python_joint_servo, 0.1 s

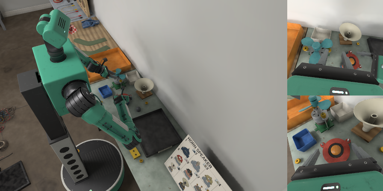R joints 30 18 -84 97 8 -36 -149, 424 139 881, 37 67 -64, 88 -48 0, 110. L joints 10 70 -62 133 -13 -52 -95, 423 288 996, 74 -13 -66, -13 -99 6, 44. Torso joints 853. Base. Camera 32 -954 2183, 31 59 -75, 88 -47 0
right.servo_j([0.525, 0.323, -1.474, 1.686, 0.139, -0.633, -2.596])
right.gripper.move(0.110)
left.servo_j([0.180, 1.228, -1.079, 2.316, -0.218, -0.899, -1.661])
left.gripper.move(0.044)
torso.move(0.853)
base.move(0.000, 0.000, 0.000)

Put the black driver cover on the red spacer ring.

right.servo_j([0.535, 0.332, -1.475, 1.717, 0.146, -0.655, -2.592])
